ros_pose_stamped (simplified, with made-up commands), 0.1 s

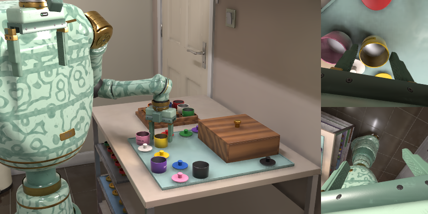R 344 -226 480, 0 0 -100, 0 -100 0, 110. L 184 441 44, 2 -1 -100, 99 17 1, 66. Base. Camera 1042 -780 670, -55 77 -32, 82 57 -1
right_pose: {position: {x: 0.3441, y: -0.2257, z: 0.4797}, orientation: {x: 1.000, y: 0.000, z: -0.002, w: 0.000}}
right_gripper: {position: 0.1100}
left_pose: {position: {x: 0.1838, y: 0.4406, z: 0.0435}, orientation: {x: 0.645, y: 0.764, z: 0.000, w: 0.010}}
left_gripper: {position: 0.0664}
base: {forward: 0.0000, left: 0.0000, turn_left: 0.000}

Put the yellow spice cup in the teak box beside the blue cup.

right_pose: {position: {x: 0.3440, y: -0.2256, z: 0.4797}, orientation: {x: 1.000, y: 0.000, z: -0.002, w: 0.000}}
left_pose: {position: {x: 0.1838, y: 0.4402, z: 0.0438}, orientation: {x: 0.645, y: 0.764, z: 0.001, w: 0.010}}
